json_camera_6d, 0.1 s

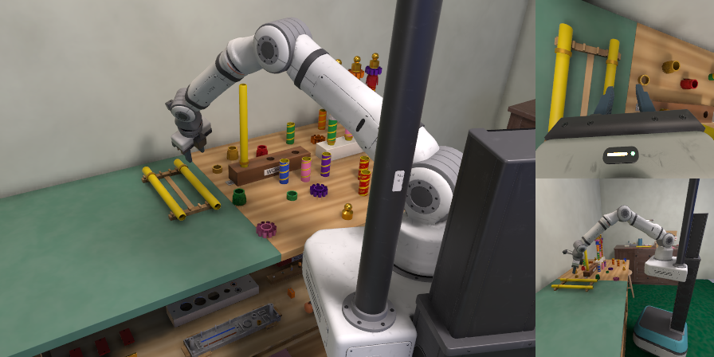R -217 -75 1441, -4 51 86, 68 -62 40, 39. Base. Camera 1547, 1 -86 -50
{"arm": {"position": [-0.217, -0.075, 1.441], "rotation": [-0.731, -0.599, 0.325, 0.681, -0.616, 0.395], "gripper": 0.039}, "base": [0.000, 0.000, 0.000]}

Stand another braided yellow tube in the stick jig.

{"arm": {"position": [-0.229, -0.069, 1.446], "rotation": [-0.545, -0.781, 0.305, 0.812, -0.402, 0.422], "gripper": 0.039}, "base": [0.000, 0.000, 0.000]}
